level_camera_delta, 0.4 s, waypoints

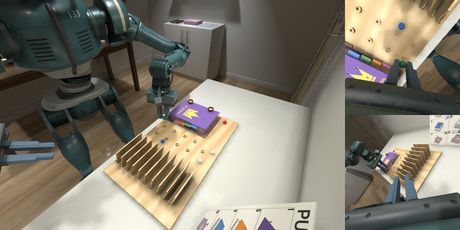R -285 286 231, 82 42 39, 21 41 -89, 12. L -48 434 528, 0 100 1, -95 -1 31, 17. Base. Camera 522, -2 63 77, 100 2 0

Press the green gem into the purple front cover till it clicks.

R500500500 L630482552498495501483 B500500500
